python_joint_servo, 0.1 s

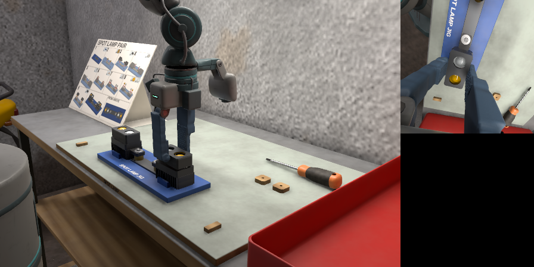R joints 34 23 121 2 36 58, 406 -249 90, 1 2 -100, 100 -6 1, 39. Torso joints 133. Base. Camera -69 -811 362, 65 69 -30, 73 -68 0
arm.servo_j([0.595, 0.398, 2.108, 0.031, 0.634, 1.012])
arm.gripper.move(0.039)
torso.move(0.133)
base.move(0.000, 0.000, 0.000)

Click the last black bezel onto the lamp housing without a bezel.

arm.servo_j([0.595, 0.401, 2.108, 0.032, 0.631, 1.012])
arm.gripper.move(0.030)
